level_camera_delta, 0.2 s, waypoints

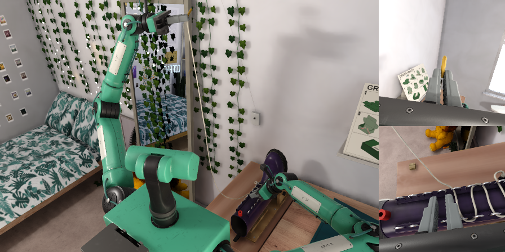R 204 975 984, -53 72 45, 64 0 77, 13. L -31 184 1034, 94 -9 -34, -34 3 -94, 6. Base. Camera 1903, -5 51 86, 100 10 0

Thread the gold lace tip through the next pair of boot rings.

R500500500 L505552513503505507494 B500500500
